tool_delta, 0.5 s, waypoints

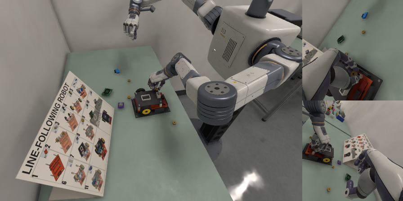R -83 400 838, -4 94 -34, -12 -34 -93, 27, tips 17 18 106, 16 76 107, 6 44 74, -10 40 66, -22 39 59. L 54 571 627, 1 100 -1, 96 -1 -27, 9, tips 17 -33 124, 24 -54 125, 6 -60 125, -10 -40 61, -21 -40 55. Base. Camera 657, 3 73 68, 100 -4 0

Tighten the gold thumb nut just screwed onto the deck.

R499500501500500500500t500500500i500500500m500500500r500500500l501500500 L499500500500500591491t499485494i498506497m499509496r500500496l500499496 B500500500
